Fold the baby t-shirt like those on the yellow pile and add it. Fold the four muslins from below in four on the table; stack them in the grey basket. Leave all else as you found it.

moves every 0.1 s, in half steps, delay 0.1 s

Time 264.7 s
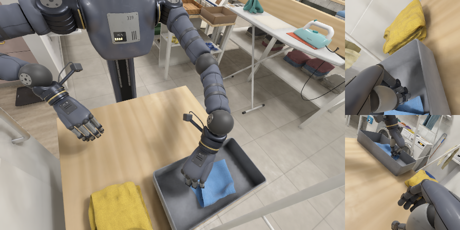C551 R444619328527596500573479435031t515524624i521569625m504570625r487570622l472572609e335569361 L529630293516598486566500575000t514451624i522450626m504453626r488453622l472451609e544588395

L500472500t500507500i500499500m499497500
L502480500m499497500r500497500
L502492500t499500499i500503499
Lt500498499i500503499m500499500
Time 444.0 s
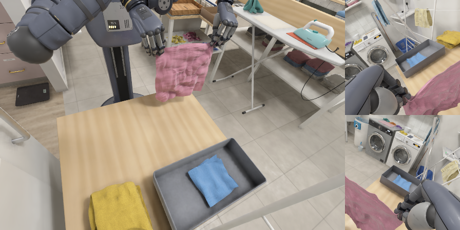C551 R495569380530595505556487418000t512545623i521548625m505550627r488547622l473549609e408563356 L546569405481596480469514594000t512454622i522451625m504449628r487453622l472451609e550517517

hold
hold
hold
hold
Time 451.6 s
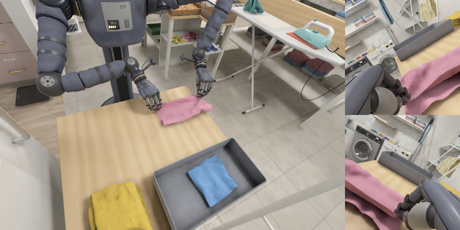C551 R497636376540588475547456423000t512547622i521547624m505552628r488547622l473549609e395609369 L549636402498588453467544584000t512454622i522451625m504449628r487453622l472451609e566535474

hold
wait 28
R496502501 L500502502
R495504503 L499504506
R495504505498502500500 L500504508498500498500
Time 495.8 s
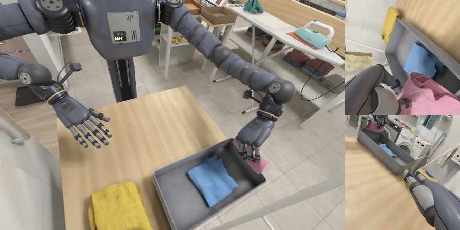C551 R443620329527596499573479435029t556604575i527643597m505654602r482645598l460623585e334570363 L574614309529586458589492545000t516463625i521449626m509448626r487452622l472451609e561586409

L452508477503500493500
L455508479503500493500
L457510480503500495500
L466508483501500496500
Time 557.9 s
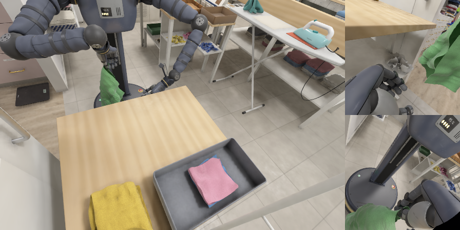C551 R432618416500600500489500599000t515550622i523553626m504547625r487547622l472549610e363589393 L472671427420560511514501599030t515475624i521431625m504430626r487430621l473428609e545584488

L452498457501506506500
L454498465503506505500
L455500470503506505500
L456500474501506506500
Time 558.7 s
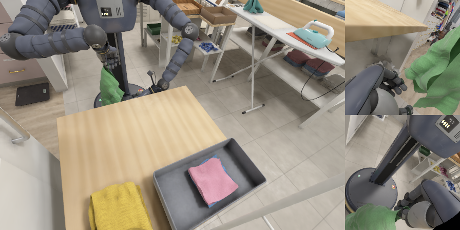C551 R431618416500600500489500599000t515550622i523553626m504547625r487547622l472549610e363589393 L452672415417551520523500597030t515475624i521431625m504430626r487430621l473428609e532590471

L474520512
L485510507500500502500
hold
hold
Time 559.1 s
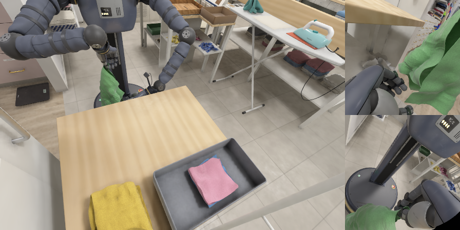C551 R432618416500600500489500599000t515550622i523553626m504547625r487547622l472549610e363589393 L447676417416550520523500597030t515475624i521431625m504430626r487430621l473428609e529596471

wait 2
L496504501
L492506502
L488508502
L486508503
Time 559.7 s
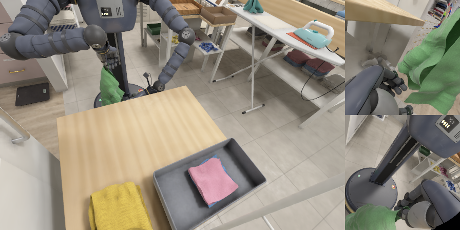C551 R432618416500600500489500599000t515550622i523553626m504547625r487547622l472549610e363589393 L446676417416550520523500597030t515475624i521431625m504430626r487430621l473428609e528597471

L483510506
L483510506
L486508503
L492506502
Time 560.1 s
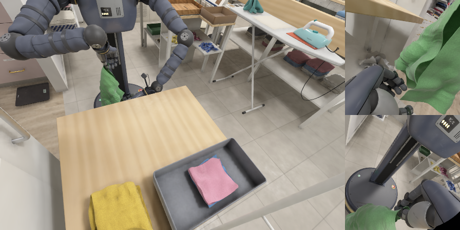C551 R432618416500600500489500599000t515550622i523553626m504547625r487547622l472549610e363589393 L443678418416550520523500597030t515475624i521431625m504430626r487430621l473428609e527599471

hold
L498500500
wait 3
Lt500495500i500504500m500506500r500505500l500505500
hold
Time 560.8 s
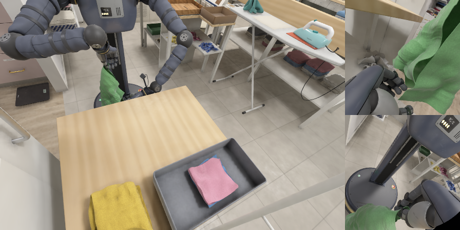C551 R432618416500600500489500599000t515550622i523553626m504547625r487547622l472549610e363589393 L442679418416550520523500597030t515475624i521431625m504430626r487430621l473428609e526600471

Lt500495500i500504500m500506499r500505500l500505500
Lt500496500i500504500m500506499r500505500l500505500
Lt500496500i500504500m500505500r500505500l500505500
Lt500496500i500505500m500504500r500505500l500505500
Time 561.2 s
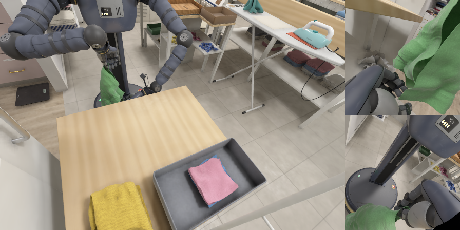C551 R432618416500600500489500599000t515550622i523553626m504547625r487547622l472549610e363589393 L442679418416550520523500597018t515469624i521436625m504438625r487437622l473434609e526600471

Lt500496500i500505500m500505500r500505500l500505500
Lt500496500i500505500m500505500r500505500l500505500
Lt500496500i500505500m500505500r500505500l500505500
Lt500495500i500505500m500505500r500505500l500505500
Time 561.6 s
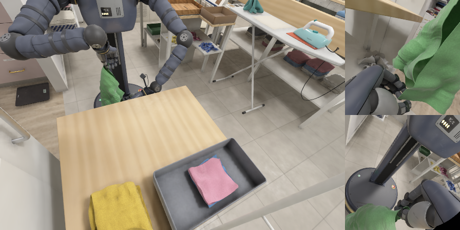C551 R432618416500600500489500599000t515550622i523553626m504547625r487547622l472549610e363589393 L442679418416550520523500597007t515465624i521442625m504444625r487443622l472441609e526600471

Lt500495500i500505500r500504500l500505500
Lt500495500i500505500r500503500
Lt501488496i500507498m500503499r500505500l500505500
Lt503473487i499516493m500508496
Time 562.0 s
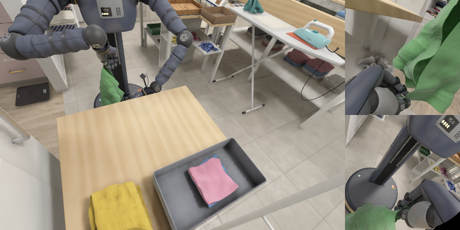C551 R432618416500600500489500599000t515550622i523553626m504547625r487547622l472549610e363589393 L442679418416550520523500597000t515460625i521446626m504449625r487448622l472447609e526600471

Lt505460477i498524488m501512494
Lt506463477
Lt506467479r500501500
Lt507466479i497526487
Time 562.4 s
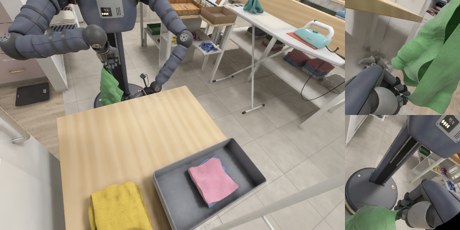C551 R432618416500600500489500599000t515550622i523553626m504547625r487547622l472549610e363589393 L442679418416550520523500597000t514453622i522446626m503453624r487453622l472451609e526600471

hold
Lm503509495
hold
hold
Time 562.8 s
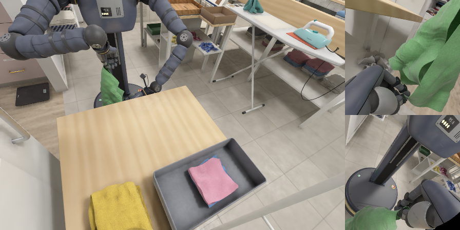C551 R432618416500600500489500599000t515550622i523553626m504547625r487547622l472549610e363589393 L442679418416550520523500597000t514451622i522445627m503454624r487453622l472451609e526600471

hold
hold
hold
hold
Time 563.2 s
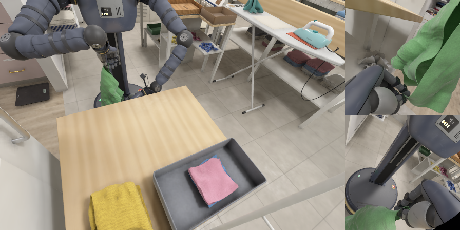C551 R432618416500600500489500599000t515550622i523553626m504547625r487547622l472549610e363589393 L442679418416550520523500597000t514450622i522445627m503454623r487453622l472451609e526600471

hold
hold
hold
hold
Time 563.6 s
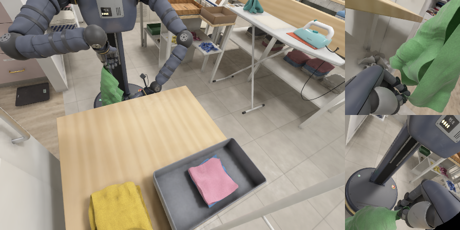C551 R432618416500600500489500599000t515550622i523553626m504547625r487547622l472549610e363589393 L442679418416550520523500597000t514450622i522445627m503454623r487453622l472451609e526600471

hold
hold
hold
hold
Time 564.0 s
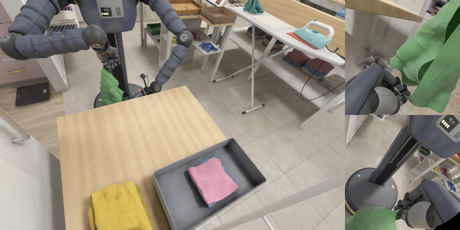C551 R432618416500600500489500599000t515550622i523553626m504547625r487547622l472549610e363589393 L442679418416550520523500597000t514450622i522445627m503454623r487453622l472451609e526600471

hold
hold
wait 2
R500500502500506500500 L503498504500498498500
R500500500500516500500 L506492507499496496500
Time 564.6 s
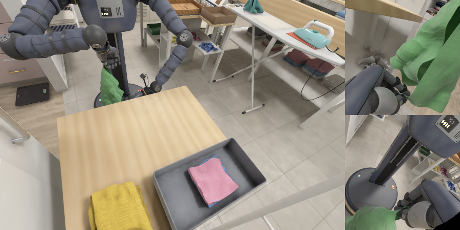C551 R432618416500600500489500599000t515550622i523553626m504547625r487547622l472549610e363589393 L442679418416550520523500597000t514450622i522445627m503454623r487453622l472451609e526600471

R498500500500526500500e474494501 L510488510499494494500
R498500500500532500500 L517484513496494493500
R498498500500534500500 L517482515496494493500
R498498500500534500500 L517478513496492493500
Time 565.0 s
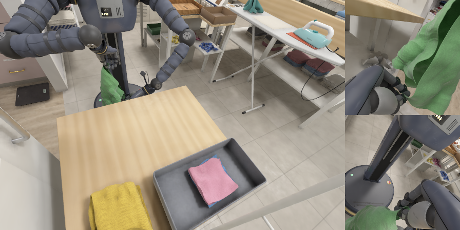C551 R431618416500600500506500600000t515550622i523554627m504547625r487547622l472549610e358588393 L444677420417554517520500598000t514450622i522445627m503454623r487453622l472451609e531599476

R498500500500536500500 L517478513498492492500
R500500500500536498500 L519478514498492492500
R500500500502536498500 L519476512497494495500
R500500500502536500500 L519476512496494493500
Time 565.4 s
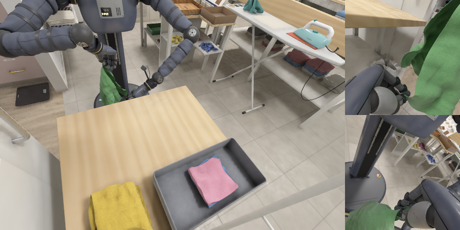C551 R431618416500600500532500595000t515550623i523554627m504547625r487547622l472549610e351588395 L448673422420559511514501599000t514450622i522445627m503454623r487453622l472451609e537598484

R498500498500534500500 L521474512498492490500
R498498498500534500500 L521472512500492490500
R500498498502536502500 L523470512498494488500
R500498498502536502500 L523468512498494488500
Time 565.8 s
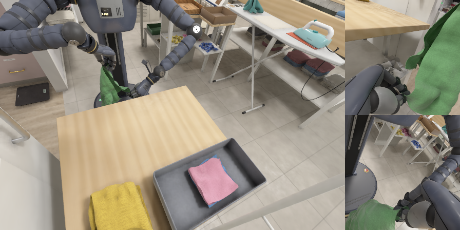C551 R431618415500600500555500583000t515550623i523555627m504547625r487547622l472549610e345588397 L453667425423564505508502600000t514450621i522445627m503454623r487453622l472451609e542597493

R501498496502536500500 L523468512500492488500
R501498496502536500500 L523466512499492486500
R501498496502534500500 L523466512499494486500
R501498496502534500500e475490509 L523464512498494488500
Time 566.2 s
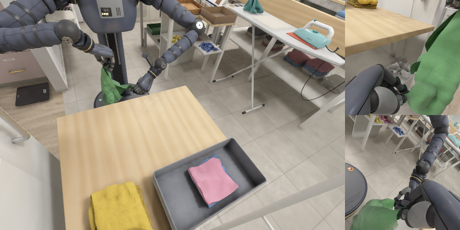C551 R431617415500600502576499566000t515550623i523555627m504547625r487547622l472549610e339588399 L458661427430571501503502600000t514450621i522445627m503455623r487453622l472451609e545595502

R501498494502536500500 L522464510498494488500m502508496
R501496496502536502500 L522464510500494488500
R501496496502534502500 L522462510500494488500
R501496496502534500500 L522462510499492486500
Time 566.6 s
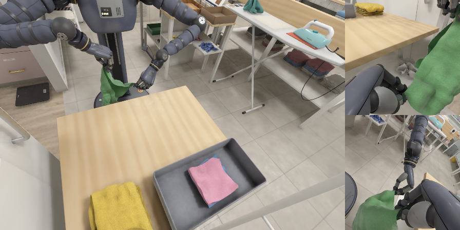C551 R431617414500600503588498547000t515550623i522555627m504546625r487547622l472549610e334586401 L463654429436577497499503600000t515449621i522445627m505454624r487453622l472451609e548591508

R501498496502536498500 L522462508499492486500
R501498496502536498500 L522462506499494486500
R501496494504534497500 L520462506499496486500
R503496493504534497500 L522462506499496486500
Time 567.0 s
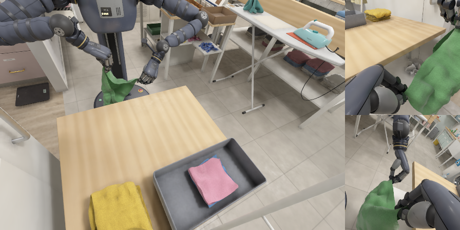C551 R432616413502600505598497519000t516550623i522555627m504546625r487547622l472549610e330585402 L468645431446584493494504600000t516449621i523445627m506454624r487453622l472451609e550587512

R503496495504536497500 L522460506499494486500
R501496496504536497500 L521460504499494486500
R501494494504536497500 L519460504499494486500
R503496493504536497500 L519460502500494488500
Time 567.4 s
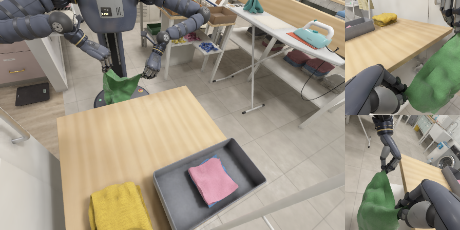C551 R433615411506600507600495493000t516550623i522556627m504546625r487547622l472549610e328585404 L474637432455589490490506599000t516449621i523445627m506454624r487453622l472451609e552582515

R503496493504534497500 L519458502500494488500e504470497
R503494493504534497500e500496498 L518458500499494486500
R503494493503536495500 L516458501501496485500
R503494493503536495500 L516458499501496487500
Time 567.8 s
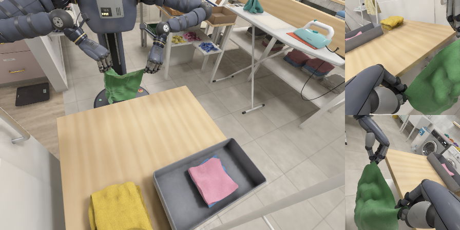C551 R433614410510599507594493467000t516550623i522556627m504545625r487547622l472549610e327585404 L478628432465593488486508599000t516449621i523445627m506454624r487453622l472451609e553576515

R505494493503534495500 L516458497500496488500
R504494491503534495500 L514458497500498488500
R504494491503536495500 L513458495500498488500
R505492493503534495500 L513458495502496489500
